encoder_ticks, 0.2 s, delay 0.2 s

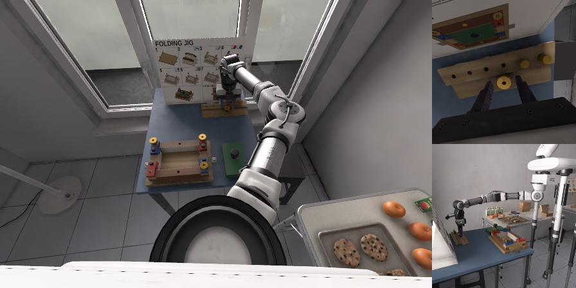R joints 34 85 -93 61 -93 85 -159, 892 -41 37, 0 0 -100, 11 -99 0, 48. Torso joints 625. Base. Head 1 55. Camera 242 2 626, 58 1 -82, 2 -100 0
2439,3016,990,2742,993,3014,235,48,625,0,0,2048,2063,2672

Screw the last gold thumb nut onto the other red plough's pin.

2438,3011,987,2741,989,3007,235,15,625,0,0,2048,2063,2672
